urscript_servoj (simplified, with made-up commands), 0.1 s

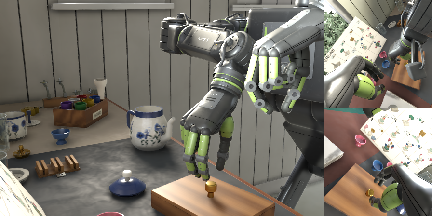R joints 92 -8 -95 70 58 -76 77, 535 157 93, 0 0 -100, 99 11 0, 35, tips 15 22 124, 23 72 126, 6 72 125, -10 40 66, -21 39 60. L joints 94 60 -71 92 98 -75 -7, 523 278 232, 0 0 -100, -76 65 0, 13, tips 15 -33 125, 24 -60 125, 6 -61 126, -10 -40 66, -21 -39 60. Torso joints 340. Base. Camera 982 597 363, -59 -77 -25, -79 61 -1
right: servoj([1.6088, -0.1449, -1.6515, 1.2207, 1.0053, -1.3259, 1.3517])
right: rq_move(162)
right: set_thumb([0.015, 0.022, 0.124])
right: set_index([0.023, 0.072, 0.126])
right: set_middle([0.006, 0.072, 0.125])
right: set_ring([-0.010, 0.040, 0.066])
right: set_little([-0.021, 0.039, 0.060])
left: servoj([1.6450, 1.0530, -1.2471, 1.6116, 1.7088, -1.3116, -0.1297])
left: rq_move(221)
left: set_thumb([0.015, -0.033, 0.125])
left: set_index([0.024, -0.060, 0.125])
left: set_middle([0.006, -0.061, 0.126])
left: set_ring([-0.010, -0.040, 0.066])
left: set_little([-0.021, -0.039, 0.060])
set_torso([0.340])
set_base([0.000, 0.000, 0.0000])

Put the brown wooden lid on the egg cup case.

right: servoj([1.6085, -0.1387, -1.6518, 1.2282, 1.0044, -1.3264, 1.3535])
right: set_thumb([0.015, 0.022, 0.125])
right: set_little([-0.021, 0.040, 0.059])
left: rq_move(220)
left: set_thumb([0.015, -0.032, 0.125])
left: set_index([0.024, -0.061, 0.125])
set_base([0.000, 0.000, 0.0001])
